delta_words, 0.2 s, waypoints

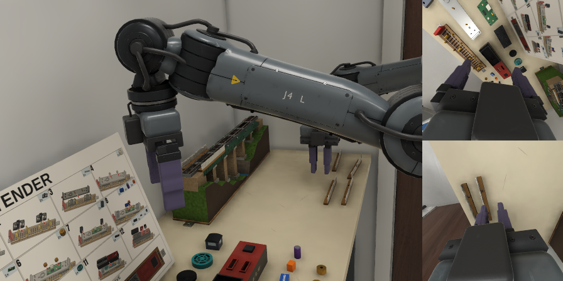R 252 440 1033, 0 100 0, -91 0 41, 24. L -91 252 570, 0 100 0, -31 0 95, 94. Base. Camera 516, -3 31 95, 100 9 0

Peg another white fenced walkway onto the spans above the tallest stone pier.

R right 30 down 26 near 1 tipaway 0 L right 0 cw 1 B500500500
